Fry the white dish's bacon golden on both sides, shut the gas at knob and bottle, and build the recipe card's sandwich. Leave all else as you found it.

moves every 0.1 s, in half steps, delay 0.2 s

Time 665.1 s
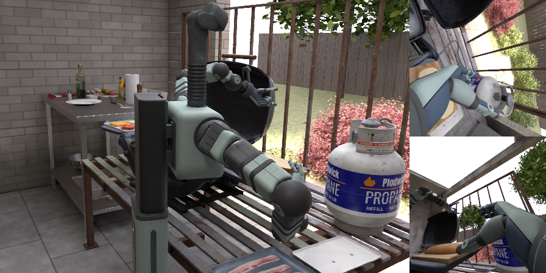C514 R569609559464500593562426524080t513490603i518589604m503590605r490590602e554590461 L578559664599500483489424437060t513510603i513411604m505464562r492466555e480543691

R498540500e500542500 L498540498e502540500
R498538500e500542500 L498540500e502540500
R498538500e500540500 L498538500e500540500
R498540498e500540500 L498538500e502540500
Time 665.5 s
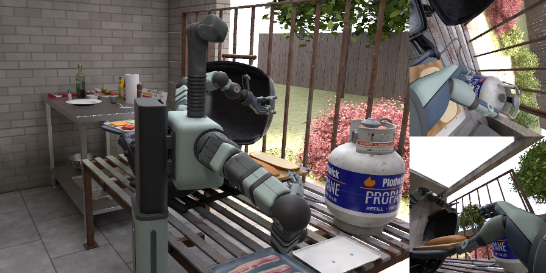C514 R569617559464500593562426525080t513490603i518589604m503590605r490590602e554599461 L578567664599500483489424436060t513510603i513411604m505464562r492466555e480551691

R498538498e500540500 L498538498e502538500
R498532500e500536498 L498532498e500536498
R500522500e497528496 L498522498e500530498
R500510498e497516496 L498510500e502518498
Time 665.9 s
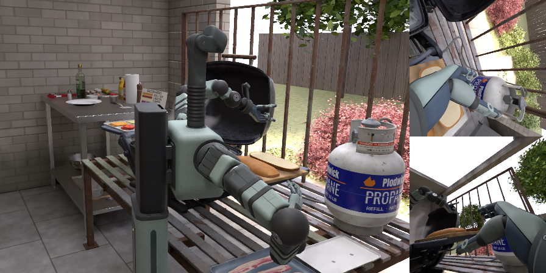C514 R569625559464500593562426525080t513490603i518589604m503590605r490590602e554607461 L578575664599499483489424437060t513510603i513411604m505464562r492466555e480560690

R498502498
L498500498
hold
hold
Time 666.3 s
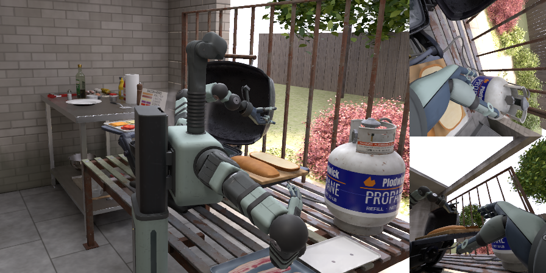C514 R569627559464500593562426525080t513490603i518589604m503590605r490590602e553609460 L578576664599499483489424436060t513510603i513411604m505464562r492466555e480562690

hold
R491524506t500506501i500495501m500498500r500498500
R484550513t500510501i500492501m500494500r500494500
R478572524t500513501i500489501m500491500r500491500
R471584533t499512500i500489500m500489500r500489500
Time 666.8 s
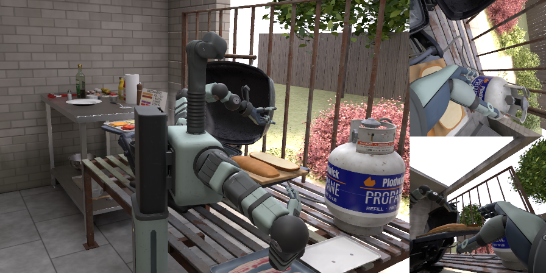C514 R567634561464500593562425524075t513497604i518583605m503586605r490586602e555612462 L578577664599500483489424436060t513510603i513411604m505464562r492466555e480562690

R470574552t499512500i500489500m500489500r500489500
R473554567500498498500t500506500i500489500m500489500r500489500
R477530579497496496500t500506500i500495500m500489500r500489500
R480510587497496494500t500505500i500495500m500495500r500495500e521532555
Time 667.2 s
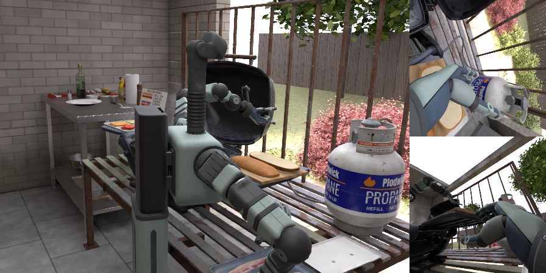C514 R562648571463500593562425525052t512508604i518571605m503575605r490574602e561626475 L578577664599500483489424437060t513510603i513411604m505464562r492466555e480562690

R482502588497496496500i500497500m500495500r500495500
R484500584497496496500t500505500i500496500m500499500
R484498584497496494500t501520496i500488498m500494499
R484498586t501500500i500499500m500498500
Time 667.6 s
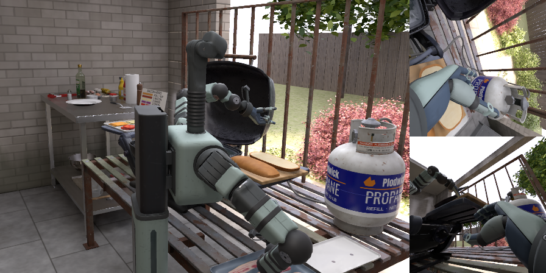C514 R558649590460503592558424528041t512513604i518566605m503568605r490567602e566633488 L578577664599499483489424437060t513510603i513411604m505464562r492466555e480562690

R484498586497498496500t500496500i500502500
R484498584497496496500
R484498584499496496500
R484498584499496496500
